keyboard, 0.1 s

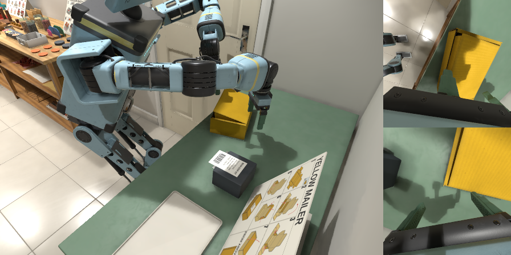R 255 595 787, 0 100 -1, -12 1 99, 110. L 118 584 969, 20 98 -7, 92 -21 -34, 0. Base. Camera 715, 0 64 77, 100 0 0

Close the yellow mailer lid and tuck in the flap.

R> d9 f13 w20 e7 L> a4 f3 w1 l1
